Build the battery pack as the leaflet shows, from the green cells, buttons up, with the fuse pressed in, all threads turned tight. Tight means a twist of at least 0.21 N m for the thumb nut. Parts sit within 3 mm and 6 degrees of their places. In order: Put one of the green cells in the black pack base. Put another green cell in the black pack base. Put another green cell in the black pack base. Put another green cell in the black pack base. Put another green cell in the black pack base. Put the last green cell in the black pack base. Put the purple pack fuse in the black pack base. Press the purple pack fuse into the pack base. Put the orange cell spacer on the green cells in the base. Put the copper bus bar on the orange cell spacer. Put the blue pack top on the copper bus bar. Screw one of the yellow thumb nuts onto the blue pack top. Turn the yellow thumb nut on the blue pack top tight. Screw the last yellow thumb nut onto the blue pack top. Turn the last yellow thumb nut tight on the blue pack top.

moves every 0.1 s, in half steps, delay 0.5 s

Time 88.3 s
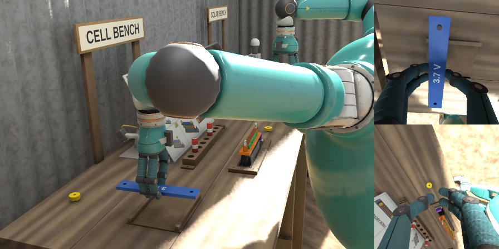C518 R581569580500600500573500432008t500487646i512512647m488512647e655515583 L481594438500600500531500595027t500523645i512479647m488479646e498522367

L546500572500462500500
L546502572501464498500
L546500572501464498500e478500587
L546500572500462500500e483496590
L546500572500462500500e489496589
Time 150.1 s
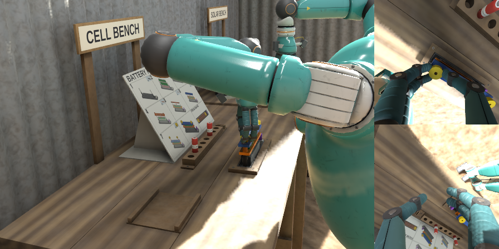C518 R581569580500600500536500407038t500472645i512527646m488527646e656513582 L537592503499600499492500600016t500517645i512483646m488485645e487525450

L498504499499612502500
L498504499499612502500
L498504499500610500500e496508495
L498504499500610500500
L498504499499612502500
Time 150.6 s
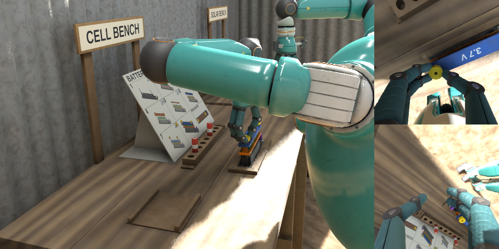C518 R581569580500600500536500407038t500472645i512527646m488527646e656513582 L537592502499600501581500558016t500517645i512483646m488485645e486528449

L498504499499612502500
L497504501500610500500
L497504501500610500500e498508496
L497504501499612502500
L497504501499612502500
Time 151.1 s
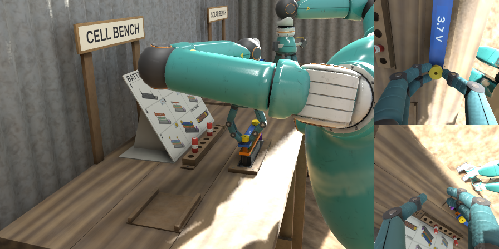C518 R581569580500600500536500407038t500472645i512527646m488527646e656514582 L537592502500600502592501460016t500517645i512483646m488485645e485531449

L497504501500610500500
L497504501500610500500
L499504502499604502500
L500504500499566502500
L500504500
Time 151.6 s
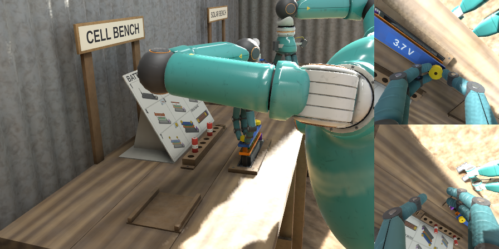C518 R581569580500600500536500407038t500472645i512527646m488527646e656514582 L537592502500600501513501401016t500517645i512483646m488485645e485533448

L500504500498506499500
Lt500481491m500512496
hold
Lt500486494i500511496m500509497
Lt500495498i500504499m500503499
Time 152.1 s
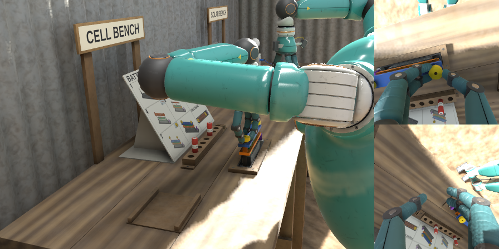C518 R581569580500600500536500407038t500472645i512527646m488527646e656514582 L536592502501600500438501421016t500517645i512483646m488485645e484536449

Lt500501500i500499500m500499500
Lt500502500i500498500m500498500
Lt500503500i500497500m500497500
Lt500504500i500496500m500496500
Lt500508500i500492500m500491500
Lt500506501m500491501
Li500496501m500494501
Lt500502501
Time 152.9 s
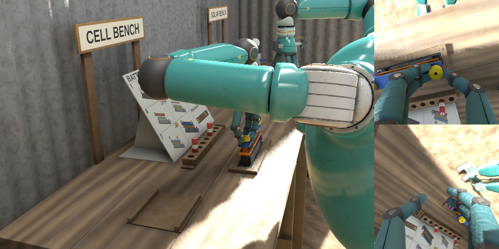C518 R581569580500600500536500407038t500472645i512527646m488527646e656514582 L536592502501600500437501422021t500520645i512481646m488483646e485537449

L500500500500492500500t500501500e502490501
L500498500500456500500
L500498500502418501500
L501500498500400500500
L501498498501396498500
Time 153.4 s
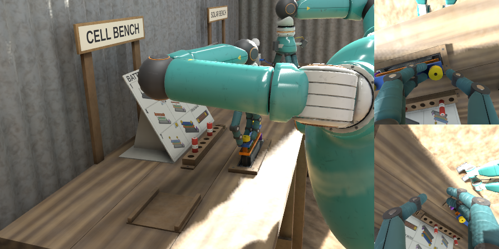C518 R581569580500600500536500407038t500472645i512527646m488527646e656514582 L537593502501600500437500422037t500527645i512473646m488474646e484537449

L501498498501394498500
L500498500501394498500e501484498
L502498501500396500500
L502498501500396500500
L502498501501396498500
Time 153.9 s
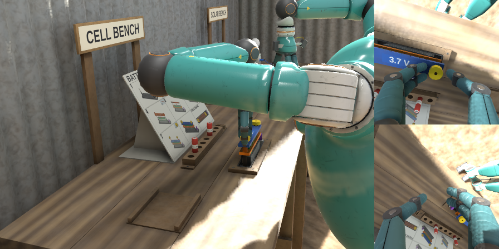C518 R581569580500600500536500407038t500472645i512527646m488527646e656514582 L537592502501600500494500400037t500528645i512473647m488473646e485535448

L500500500501396498500
L500500500500394500500
L502500501500394500500e503482502
L501500503500396500500
L499500502501396498500
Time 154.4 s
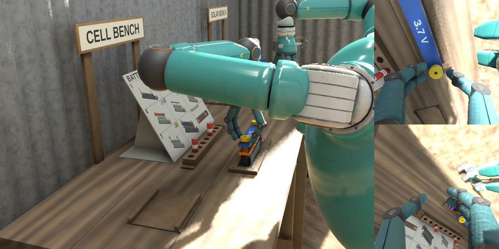C518 R581569580500600500536500407038t500472645i512527646m488527646e656514582 L537592502500600501580501439037t500528645i512473647m488473646e485532448

L500500500501396498500
L500500500500396500500
L499500502500396500500
L499500502500394500500e503484502
L499500502503394499500
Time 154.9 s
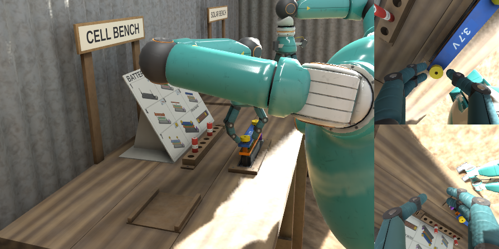C518 R581569580500600500536500407038t500472645i512527646m488527646e656514582 L537591502499600501595501533037t500528645i512473647m488473646e486528449

L499500502503396499500
L498498499500396500500
L498498499498396499500e504484500
L500500500501396498500
L497502501503396499500
